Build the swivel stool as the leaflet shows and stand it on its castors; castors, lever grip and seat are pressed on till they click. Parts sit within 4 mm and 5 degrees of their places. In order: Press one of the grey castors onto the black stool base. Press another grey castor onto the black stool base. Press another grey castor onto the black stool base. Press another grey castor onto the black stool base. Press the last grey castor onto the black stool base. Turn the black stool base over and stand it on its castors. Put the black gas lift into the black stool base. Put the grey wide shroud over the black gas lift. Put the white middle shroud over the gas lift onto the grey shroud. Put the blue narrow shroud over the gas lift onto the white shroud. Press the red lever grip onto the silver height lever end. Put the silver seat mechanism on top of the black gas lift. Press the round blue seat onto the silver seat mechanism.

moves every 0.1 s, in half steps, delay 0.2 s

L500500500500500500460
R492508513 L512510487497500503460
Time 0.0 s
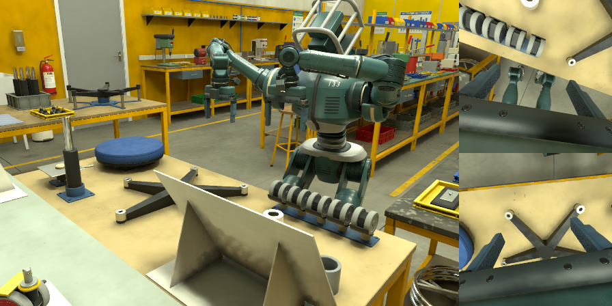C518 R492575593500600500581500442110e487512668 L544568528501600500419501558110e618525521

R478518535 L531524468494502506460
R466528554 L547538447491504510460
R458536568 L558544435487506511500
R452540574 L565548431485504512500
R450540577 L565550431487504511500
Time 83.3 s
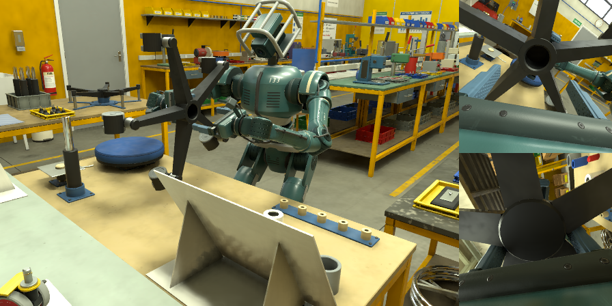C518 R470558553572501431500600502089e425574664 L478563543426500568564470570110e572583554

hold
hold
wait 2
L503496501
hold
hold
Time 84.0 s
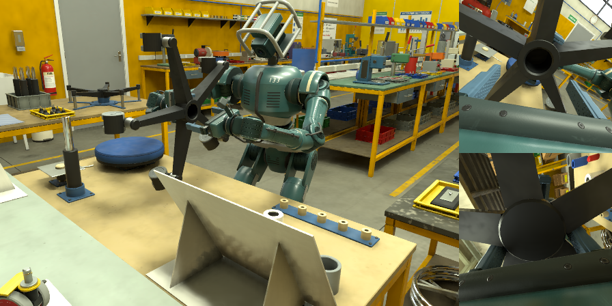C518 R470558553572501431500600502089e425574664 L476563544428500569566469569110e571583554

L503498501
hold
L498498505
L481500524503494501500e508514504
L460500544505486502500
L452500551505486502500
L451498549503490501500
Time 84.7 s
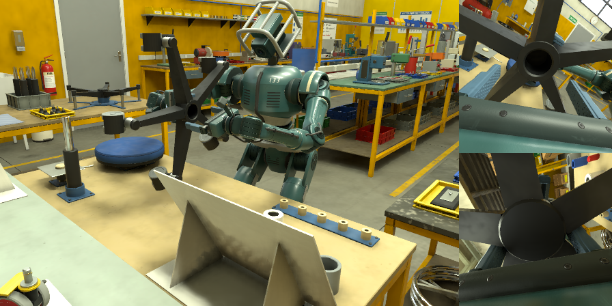C518 R470558553572501431500600502089e425574664 L473563547426499567564469570110e572586555

L454498544
L454496539500498500500
L457496536
L463498532
L478498521
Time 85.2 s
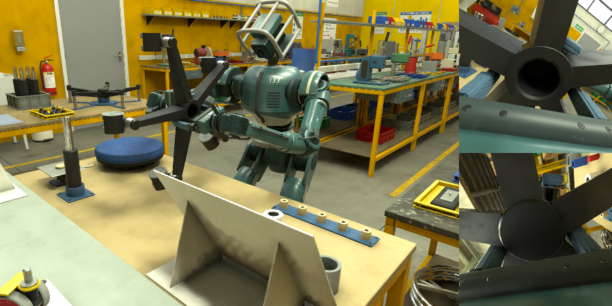C518 R470558553572501431500600502089e425574664 L460563559421497562559468574110e566589558

hold
hold
L503498501500500500460
L503498501500500500460
L503498501500500500460
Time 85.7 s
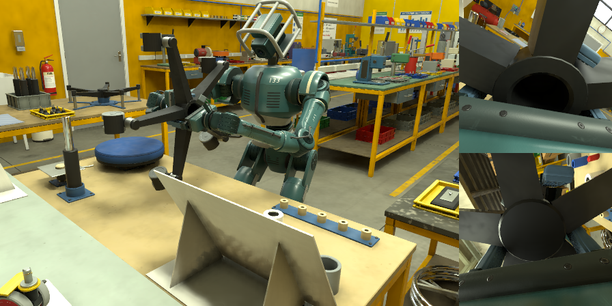C518 R470558553572501431500600502089e425574664 L456563562421497562559468574109e564589559

L503498501500500500460
L503496501500500500490
L503496501500500500490
L503498501501500502490
hold
hold
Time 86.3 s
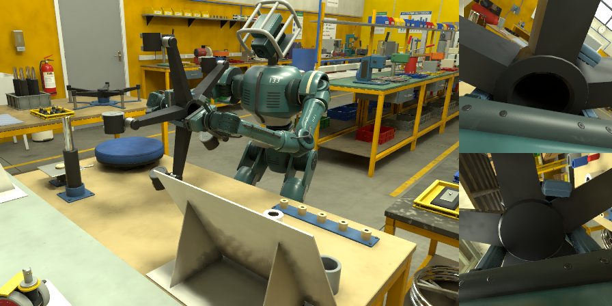C518 R470557553572501431500600502089e425574664 L456563562421497562559467574090e564589559

hold
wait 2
R501494502496500499520
hold
hold
L501486504497500503500
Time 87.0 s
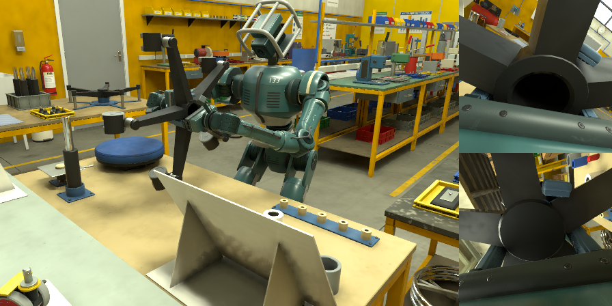C518 R470557553572500431501600500101e425575664 L456564562421497562559467574090e564589560

hold
L501484504
R489504512
R469504532
R449504554
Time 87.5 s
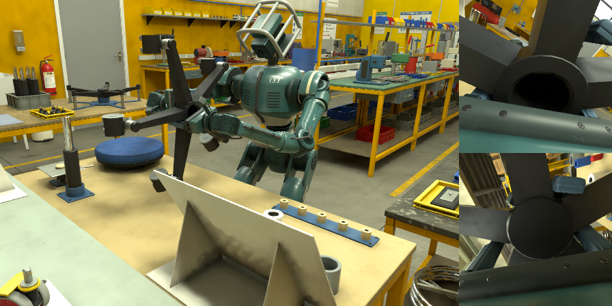C518 R470556553572499431501600500109e425575665 L456564562421498562559467574090e564589560

R435502567501502502500
R433500576501506502500e485486586
R435500582500514500500
R440498584500522500500
R444498587500526500500
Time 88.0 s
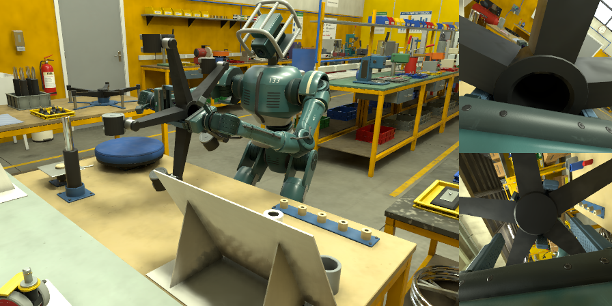C518 R454557568570500428500600500109e421573684 L456564562421497562559467574090e564589560

R446498589500528500500
R444498589500530500500
R444498589500530500500 L503494501495500498500
R446498589501530502500 L503500501488502491500
R448500588501528502500 L503504503481504483500e504462480
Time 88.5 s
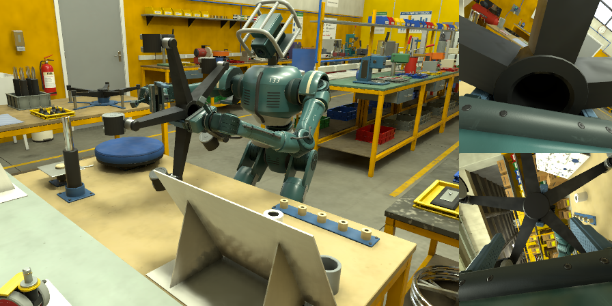C518 R439557591548500413501600500109e426562716 L456564562421497562559467574090e564589559

R446500589500530500500 L505506502478504478500
R448498582500528500500e555420561 L504506501478504478500
R460496567500522500500 L506508498476504479500
R475496543498514501500 L506508498476504479500
R490498520 L506508498476504479500
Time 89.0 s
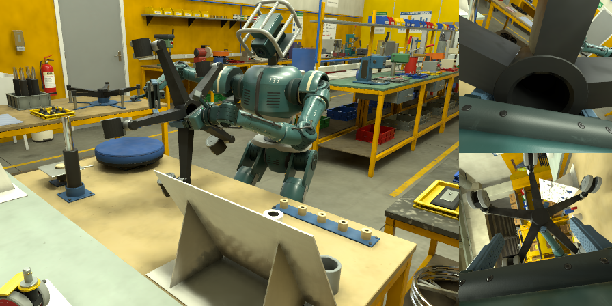C518 R424557613524501403500600501109e439538736 L457568562426523563556468577090e564578555

R499498504 L508506497476504479500
L508506497476504479500
L509508495476504479500
L509512495478504478500
L509514495476502479500
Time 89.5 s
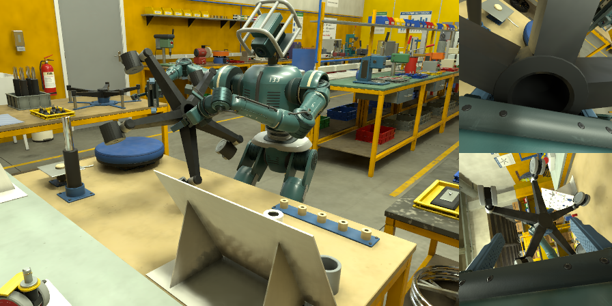C518 R422557617519500402500600500109e441537737 L458573561438554557552473581090e560566553

L510516492476502479500
L511520490476502479500
L511524490478502478500
L512526492476500479500e489474504
L513528489476500479500e487474505
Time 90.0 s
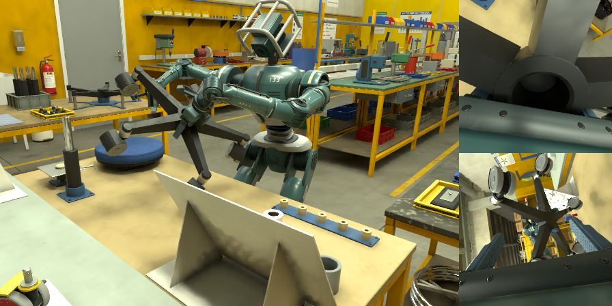C518 R422557617519500402500600500109e441537737 L460581559455578544548480585090e555559555

L513534489475500477500
L513542489477500476500
L513552489476500479500
L512562487476500479500
L512570487478500478500
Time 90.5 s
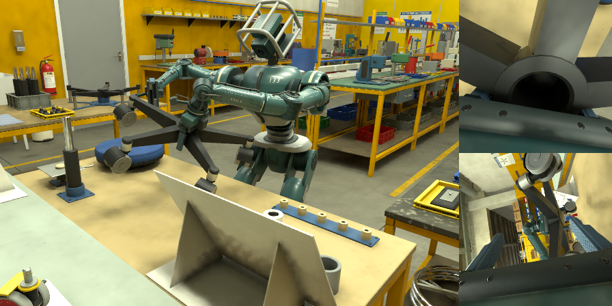C518 R422557617519500402500600500109e441537737 L463594557476594524544488589090e549556558

L513578489477500476500
L514572491478502480500
L510556492481502483500e483508519
L506528494490500491500
L501504497495498498500
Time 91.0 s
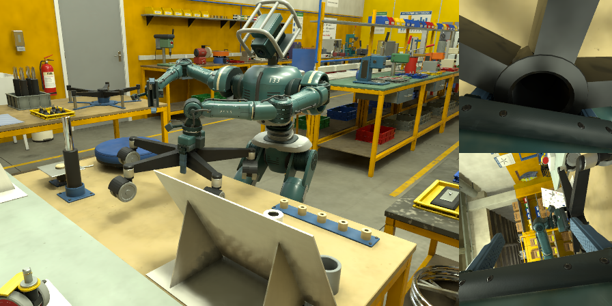C518 R422557617519500402500600500109e441537737 L467616554497600503544498590090e542561564

R501498502500500500500
hold
hold
hold
R503498503
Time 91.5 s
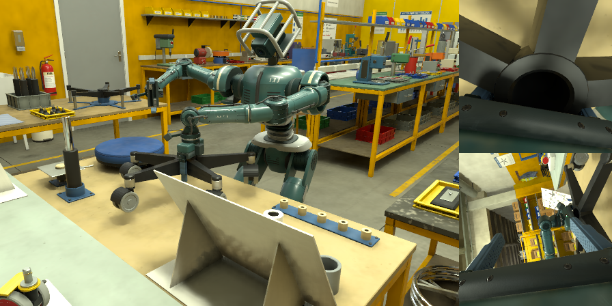C518 R422557617519500402500600500109e441537737 L467620553501600500543500590090e541561565

hold
R503498503
hold
hold
L499510498503502508500
L499530498506502511500
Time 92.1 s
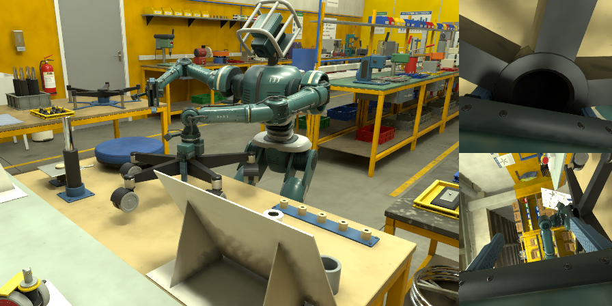C518 R422557617519500402500600500109e441537737 L467620553501600500543500590090e541561565

L501534497507500508500
L500518500
L498510501
L498508501
L500502500
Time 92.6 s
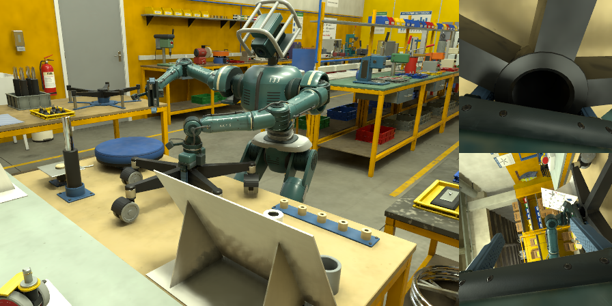C518 R422557617519500402500600500109e441537737 L467629552497600503543498590090e543567564

hold
hold
L503496501500500500520
hold
hold
L502504499500500500500
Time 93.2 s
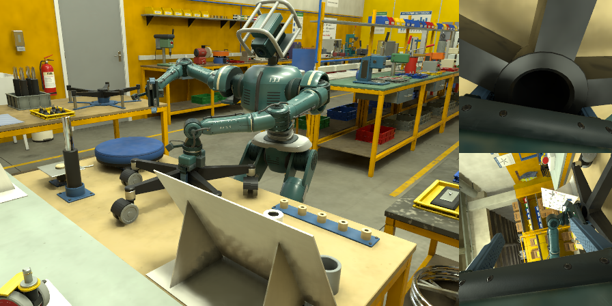C518 R422557617519500402500600500109e441537737 L467629552496600504544499590099e543567564

hold
hold
hold
hold
L500484500
L502454499
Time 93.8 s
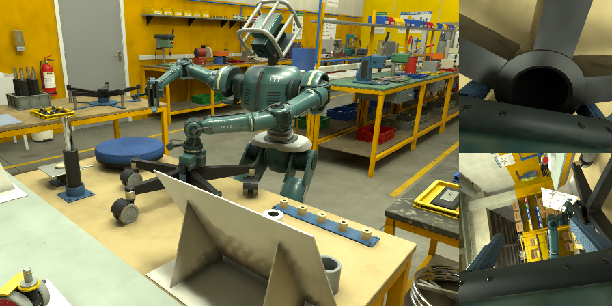C518 R422557617519500402500600500109e441537737 L467629553496600504544499590110e543567564

L503422497
L507402495
L524404490498500501500e527450474
L551418476494498502500e559452456
L575438465490496501500e580466449
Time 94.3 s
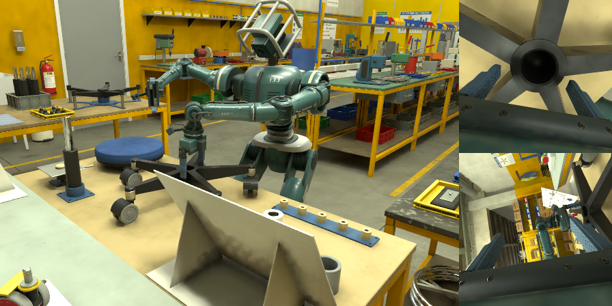C518 R422557617519500402500600500109e441537737 L469610551495600503544500590110e547558560

L588452461488496502500e593478451
L592462459488496502500
L595470456488494502500
L597478456488494502500
L599482457488494502500
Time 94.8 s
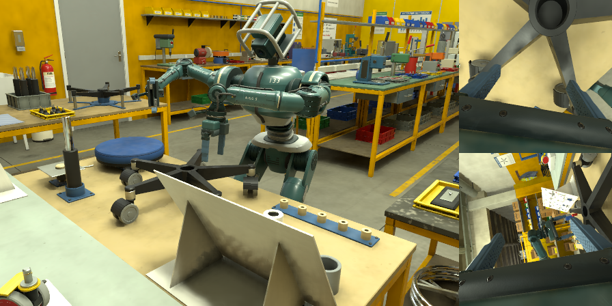C518 R422557617520500402500600500109e441537737 L492597541493599492540511591110e570552548

L599486457488494502500e601492486
L599490455486494503500e604492493
L599492455486496503500e602498500
L601494456487496500500e600502507
L599492457488494502500e598500514
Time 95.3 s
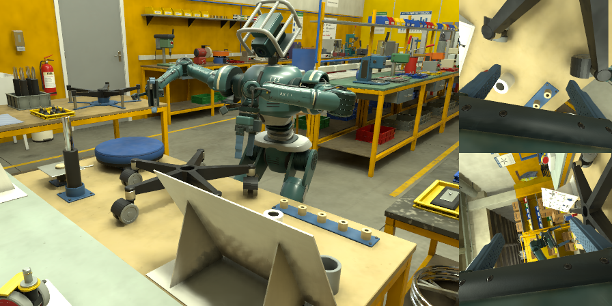C518 R422557617519500402500600500109e441537737 L518594530490597479535523591110e598550545

L599490457488494502500e594502520
L590490460488496502500e584502523
L571490467490496501500e565498522
L546492480
L520496491498498501500
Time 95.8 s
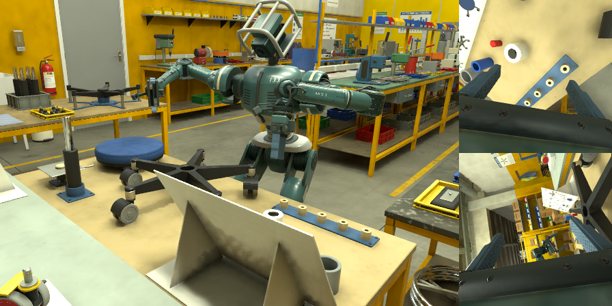C518 R422557617519500402500600500109e441537737 L542591519489594468530533589110e621551550

hold
hold
L500500500
hold
hold
L499502498
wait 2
